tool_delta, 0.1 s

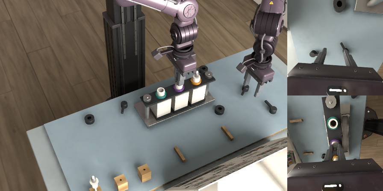R 115 922 896, 0 100 0, -44 0 90, 12. L 386 1008 939, -1 100 0, -45 0 89, 52. Base. Camera 1933, 0 74 67, 100 1 0

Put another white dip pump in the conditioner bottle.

R500500501500500500513 L500500500500500500500
